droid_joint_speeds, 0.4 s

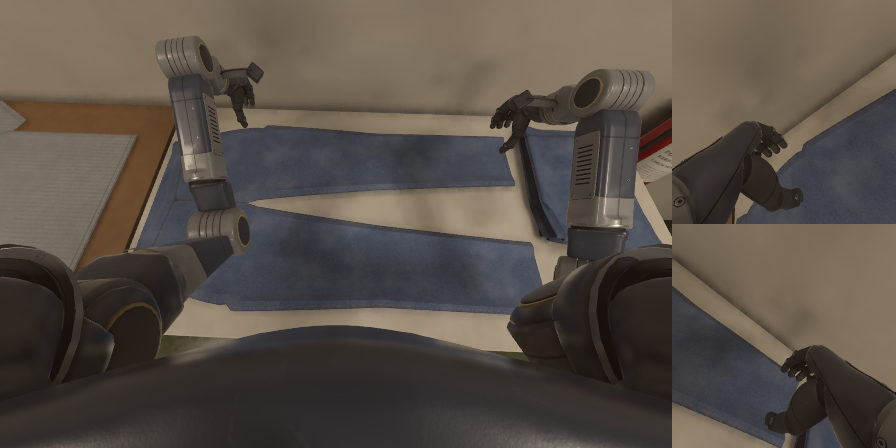R joints 64 50 -51 88 43 -80 -1, 542 -403 977, -1 0 -100, 100 -3 -1, 62, tips 15 9 125, 21 86 126, 4 86 125, -12 86 122, -27 88 110. L joints 3 43 4 78 3 -84 -8, 632 233 970, 0 0 -100, -100 4 0, 62, tips 15 -8 125, 21 -86 126, 4 -86 125, -12 -86 122, -27 -88 110. Torso joints 620. Base. Head 0 66. Camera 94 -1 1457, 40 0 -91, 0 -100 0

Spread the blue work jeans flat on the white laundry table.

[-0.29, 0.15, 0.06, -0.52, -0.01, 0.27, -0.05, 0.35, 0.000, 0.000, 0.000, 0.000, 0.000, 0.000, 0.000, 0.000, 0.000, 0.000, 0.000, 0.000, 0.000, 0.000, 0.000, 0.28, 0.08, 0.09, -0.28, 0.16, 0.14, -0.37, 0.34, 0.000, 0.000, 0.000, 0.000, 0.000, 0.000, 0.000, 0.000, 0.000, 0.000, 0.000, 0.000, 0.000, 0.000, 0.000, 0.000, 0.000, 0.000, 0.000, 0.00, 0.00]
